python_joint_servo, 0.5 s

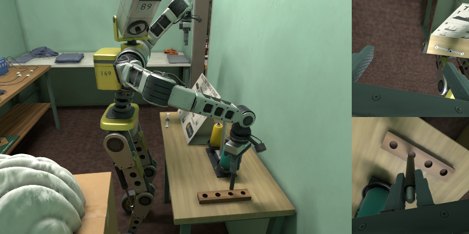R joints 102 66 -123 81 -82 69 55, 456 -447 140, 0 0 -100, -67 -75 0, 15. L joints 137 -12 99 98 -136 -87 -81, 314 463 436, 0 0 -100, 0 -100 0, 110. Torso joints 458. Base. Camera 218 -1150 689, 2 90 -44, 100 -2 2
right.servo_j([1.774, 1.145, -2.140, 1.419, -1.425, 1.204, 0.952])
right.gripper.move(0.015)
left.servo_j([2.396, -0.206, 1.731, 1.705, -2.374, -1.514, -1.406])
left.gripper.move(0.110)
torso.move(0.458)
base.move(0.000, 0.000, 0.000)

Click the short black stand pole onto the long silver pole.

right.servo_j([1.962, 1.124, -2.040, 1.603, -1.403, 1.455, 1.158])
right.gripper.move(0.000)
